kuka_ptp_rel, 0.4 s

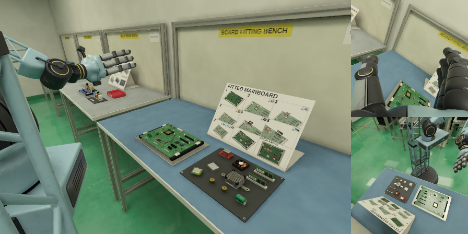R joints -61 54 -75 142 29 -42 102, 653 -200 391, 73 -68 -7, -61 -68 41, 152, tips 0 -92 176, 30 90 178, 0 90 178, -30 90 178. Torso joints 606. Base. Camera -285 -269 527, 89 -19 -41, -23 -97 -5

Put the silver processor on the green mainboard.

PTP_REL {A1 -0.05, A2 0.03, A3 -0.01, A4 -0.01, A5 0.05, A6 0.04, A7 -0.02}
SET_base({forward 0.1, left 0.0, turn_left -13.23})
